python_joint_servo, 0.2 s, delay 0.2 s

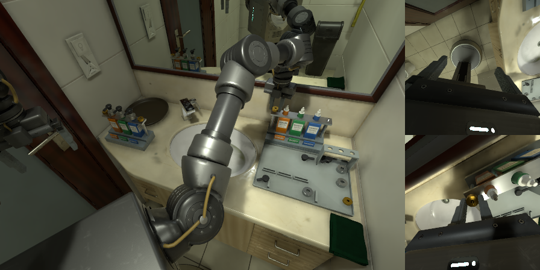R joints 134 45 101 60 64 48 -135, 310 -803 160, 0 -1 -100, -93 -37 0, 27. L joints 155 -3 -114 97 -49 61 -161, 386 -22 343, 0 0 -100, 0 -100 0, 110. Torso joints 612. Base. Camera -101 -212 690, 62 -33 -71, -54 -84 -9
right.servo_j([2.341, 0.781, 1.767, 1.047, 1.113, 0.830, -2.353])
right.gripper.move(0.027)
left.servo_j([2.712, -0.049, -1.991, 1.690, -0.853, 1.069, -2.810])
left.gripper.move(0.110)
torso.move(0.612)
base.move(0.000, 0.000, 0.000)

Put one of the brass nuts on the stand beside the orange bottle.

right.servo_j([2.461, 0.764, 1.899, 1.147, 0.786, 0.933, -1.697])
right.gripper.move(0.021)
left.servo_j([2.715, -0.050, -1.993, 1.686, -0.853, 1.074, -2.813])
torso.move(0.611)
